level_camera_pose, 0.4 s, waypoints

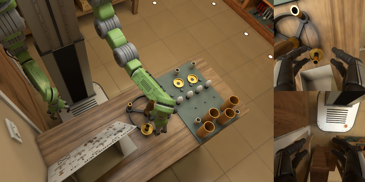R -388 1327 539, 0 100 0, 80 0 60, 70, tips 18 -43 147, 18 43 147, -18 43 147, -18 -43 147. L 187 1062 378, 0 100 -1, 32 -1 -95, 65, tips 19 41 147, 18 -41 147, -18 -41 146, -18 41 147. Base. Camera 2029, 7 88 48, 100 -8 0
R403832385500600500580500560070t500500500i500500500m500500500r500500500 L547765345500600499532499405065t500500500i500500500m500500500r500500500 B500500500

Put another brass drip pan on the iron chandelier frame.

L571758357500600499564499424066i500500501r500500501
